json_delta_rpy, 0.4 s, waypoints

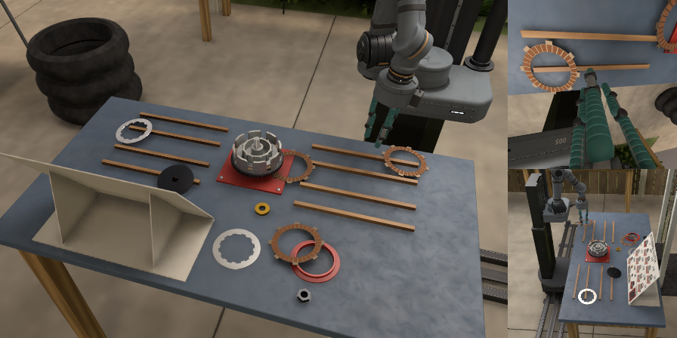R 294 -111 71, 3 -10 -99, 68 -73 9, 40. Base. Camera 1300 -180 893, -68 -20 -70, -27 96 -2

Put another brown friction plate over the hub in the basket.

{"arm": {"position": {"x": -33.7, "y": 62.5, "z": -18.5}, "rotation": {"roll": -0.3, "pitch": 1.8, "yaw": 22.6}}}
